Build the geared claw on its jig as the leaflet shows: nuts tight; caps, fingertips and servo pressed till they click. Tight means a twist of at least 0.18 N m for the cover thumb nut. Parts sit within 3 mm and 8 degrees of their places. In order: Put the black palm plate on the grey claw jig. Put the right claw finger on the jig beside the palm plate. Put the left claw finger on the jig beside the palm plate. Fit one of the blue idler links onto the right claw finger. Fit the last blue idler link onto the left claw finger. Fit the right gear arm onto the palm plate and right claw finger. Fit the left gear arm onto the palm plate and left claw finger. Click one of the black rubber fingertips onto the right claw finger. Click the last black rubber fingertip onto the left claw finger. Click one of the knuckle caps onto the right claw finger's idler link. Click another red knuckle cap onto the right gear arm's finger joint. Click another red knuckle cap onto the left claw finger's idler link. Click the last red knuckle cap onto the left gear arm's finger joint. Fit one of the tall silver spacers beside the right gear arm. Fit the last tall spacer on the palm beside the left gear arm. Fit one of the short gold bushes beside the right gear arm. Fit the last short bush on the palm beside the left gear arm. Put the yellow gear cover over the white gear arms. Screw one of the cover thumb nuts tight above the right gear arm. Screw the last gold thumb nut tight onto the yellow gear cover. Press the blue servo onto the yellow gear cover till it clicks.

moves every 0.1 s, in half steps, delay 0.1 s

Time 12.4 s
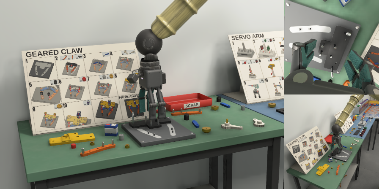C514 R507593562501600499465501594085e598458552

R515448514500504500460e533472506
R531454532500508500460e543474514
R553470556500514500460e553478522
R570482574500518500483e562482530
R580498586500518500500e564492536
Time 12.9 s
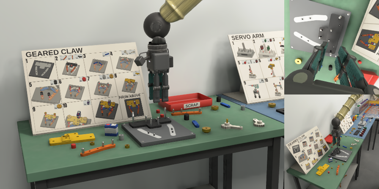C514 R515581571500600500473500596030e608451554

R584512591500518500500e561500536
R581528587500520500500e554510536
R574536580502520499500e544516536
R561540565501516497500e529520529
R545542549500512500500
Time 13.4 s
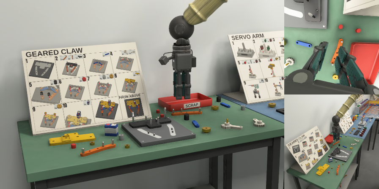C514 R537587593500600500490500600030e624451564

R527538530500508500500
R515530514502506499500
R505518504
R499510498
hold
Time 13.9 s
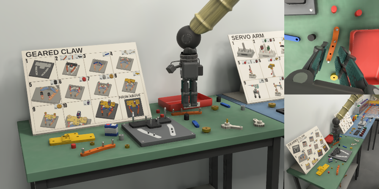C514 R542595599500600500496500600030e625456568

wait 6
R499498498
hold
hold
hold
R500516500
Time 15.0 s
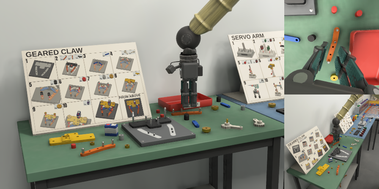C514 R542595599501600500496500600030e625456568

R498532501
R498536501
R498528501
R502518499
R502508499
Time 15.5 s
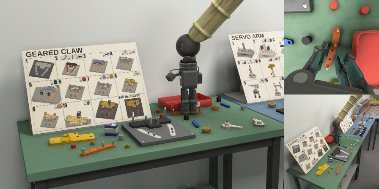C514 R542603600501600500496500600030e622460569

R499504498
hold
hold
R500498500500500500470
hold
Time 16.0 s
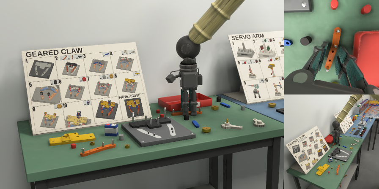C514 R542604599501600500496500600030e621461569

hold
hold
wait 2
R502484499
R502468499
R499456498
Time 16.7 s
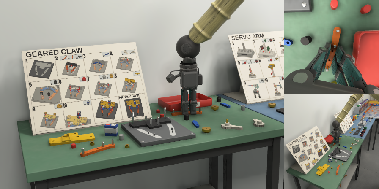C514 R542603600501600500496500600016e622460569

R499454496500504500500e518478495
R495450486500518500500
R490448471500538500500
R479450444499554498500
R471456418499566498500
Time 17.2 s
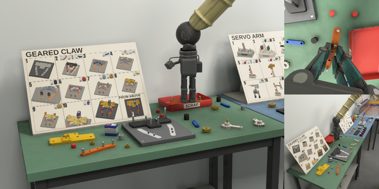C514 R541590597500600500511500599016e624451564

R466464404500574500500
R466474397500578500500
R463486392499578498500e431456406
R461496393497578499500e430468405
R462508398498576501500e428478401
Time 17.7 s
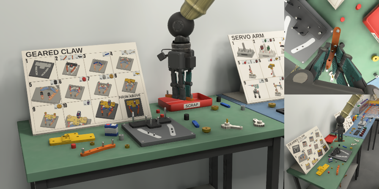C514 R531582568501600500577499564016e603434535

R468518403500572500500e431490406
R473526422500564500500e439500421
R479530441498552501500e448510441
R488530465498536501500e462514465
R495530482498524501500
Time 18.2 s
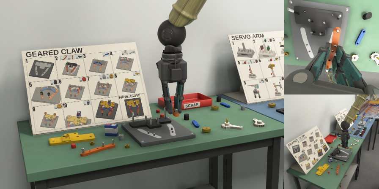C514 R524587548501600500599499513016e590433517

R497538492500512500500
R499542498500504500500
R498530501
R501514502
hold
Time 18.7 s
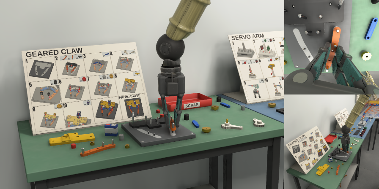C514 R523596545501600499600499502016e583439515

hold
hold
hold
R500500500
R497502499
R497506499
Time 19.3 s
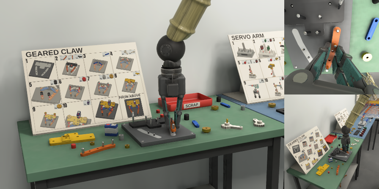C514 R523597546500600500600500502016e583439516

R500508500
R502508499
R502508499
R500510500
R499510498
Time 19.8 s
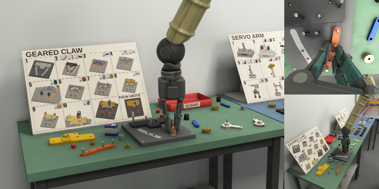C514 R523600546500600500600500502016e582441516

R499508498
R500500500
hold
hold
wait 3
R499500498500500500510
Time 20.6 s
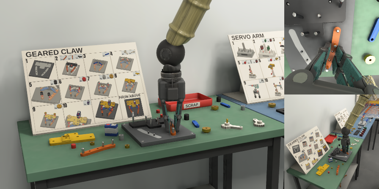C514 R523600546500600500600500502016e582442516

R499500498500500500508
hold
hold
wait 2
R500472500
R499446498500502500506
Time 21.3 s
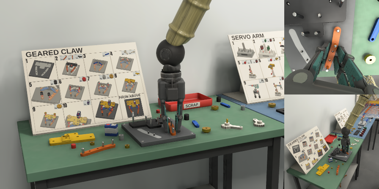C514 R522600546500600500600500502024e581442516

R483440490500510500500
R463452477500520500500
R435466465499532498500
R415474454500538500500
R401484444500542500500e455526448
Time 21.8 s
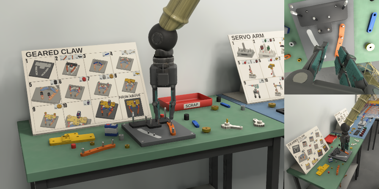C514 R514587541500600499599499487030e582436507

R396492440500544500500e464536483
R393500442500544500500e467544505
R393508442498544501500e466552514
R397514442499544503500e463560520
R404522444501542502500e464566522
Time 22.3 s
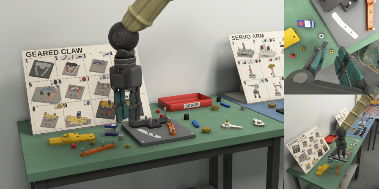C514 R486585526501600499586499448030e571446501

R419528456499534503500e466566521
R439532467499528503500e470562520
R462530480499522503500e479548519
R480526489499514503500e485532510
R492518496
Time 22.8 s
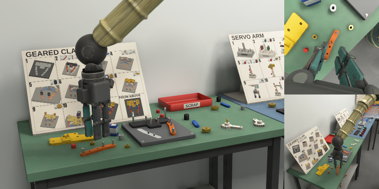C514 R466593515501600500566499425030e562463505

R499510498500502500500
hold
hold
hold
R500500500
hold
